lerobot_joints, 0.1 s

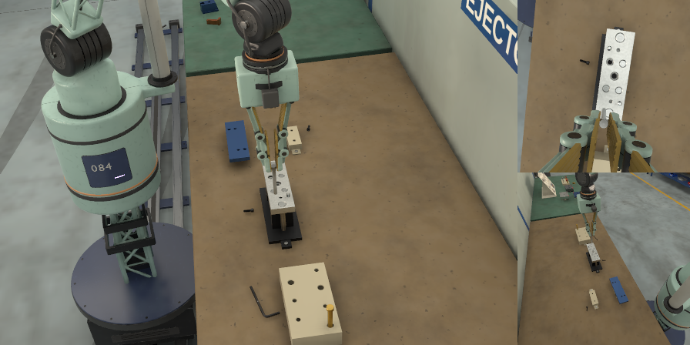R joints -35 26 112 -1 42 44, 586 390 1084, 2 0 -100, 14 99 0, 11. Torso joints 145. Base. Camera 1678 143 1944, -77 15 -62, 25 97 -7
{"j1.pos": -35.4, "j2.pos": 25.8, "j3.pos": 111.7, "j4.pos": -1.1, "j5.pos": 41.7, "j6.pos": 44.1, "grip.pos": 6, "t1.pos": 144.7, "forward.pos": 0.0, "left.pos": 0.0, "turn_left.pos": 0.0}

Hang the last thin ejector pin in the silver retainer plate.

{"j1.pos": -38.2, "j2.pos": 23.8, "j3.pos": 115.8, "j4.pos": -0.1, "j5.pos": 40.4, "j6.pos": 46.2, "grip.pos": 4, "t1.pos": 144.7, "forward.pos": 0.1, "left.pos": -0.1, "turn_left.pos": 0.0}
